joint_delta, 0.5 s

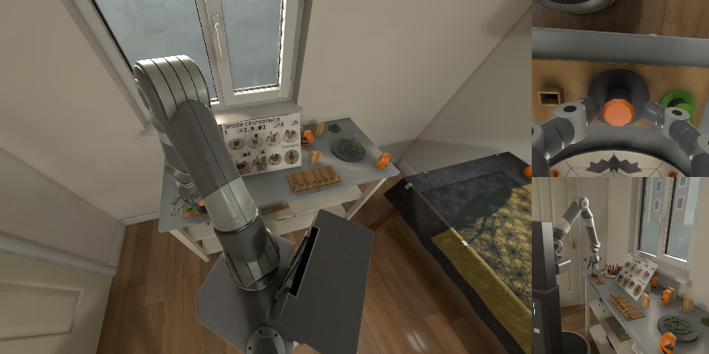R joints 32 31 13 126 -23 28 -57, 455 -149 45, 0 0 -100, 73 68 0, 41, tips 0 -33 176, 30 125 156, 0 31 178, -30 125 157. Torso joints 788. Base. Head -63 53. Camera -26 90 829, 27 -54 -80, -89 -45 0

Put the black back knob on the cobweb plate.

R500501499500500499501470t500526492i500493506m500464487r500493506 B500500500 E500500
